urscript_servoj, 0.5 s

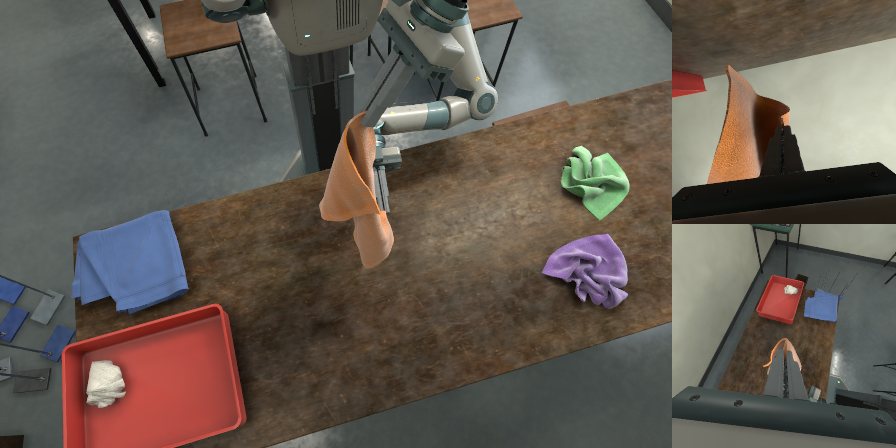R joints 145 -6 -128 65 -52 105 128, 605 -60 682, 14 -52 -84, -99 -16 -7, 3. L joints 33 23 -81 124 -47 -81 -104, 578 2 246, 98 -16 -6, 16 99 1, 3. Torso joints 935. Base. Camera 1010 -206 1238, -40 8 -91, 27 96 -4
servoj([2.5291, -0.1018, -2.2396, 1.1383, -0.9017, 1.8378, 2.2281]) # right
rq_move(249) # right
servoj([0.5796, 0.3991, -1.4105, 2.1555, -0.8164, -1.4197, -1.8232]) # left
rq_move(250) # left
set_torso([0.935])
set_base([0.000, 0.000, 0.0000])

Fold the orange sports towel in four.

servoj([2.5623, 0.0571, -2.2088, 1.3157, -0.8642, 1.6836, 2.3406]) # right
rq_move(255) # right
servoj([0.6656, 0.7168, -1.4346, 2.3606, -0.6138, -1.1000, -1.7736]) # left
rq_move(255) # left
